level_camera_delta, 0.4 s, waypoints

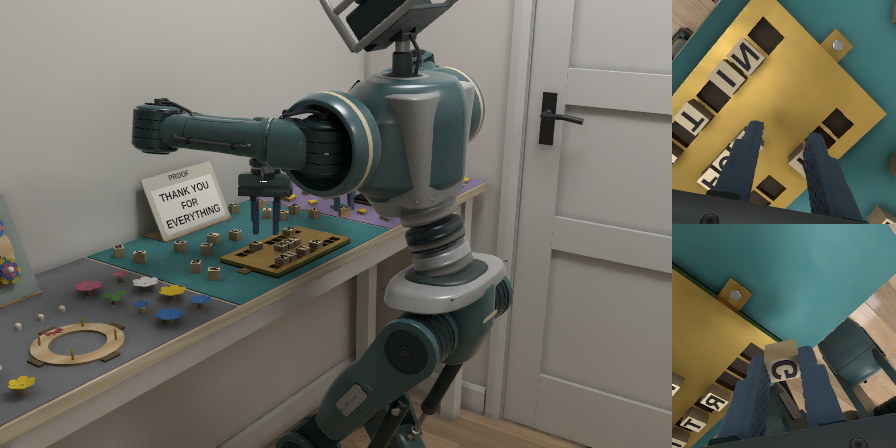R 21 528 1743, 7 99 -15, 94 -2 33, 23. L -150 538 1602, -1 99 -13, -100 0 8, 32. Base. Camera 609, 0 31 95, 100 0 0

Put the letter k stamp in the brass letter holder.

R432497402500550502490 L376497493507410503500 B499500500
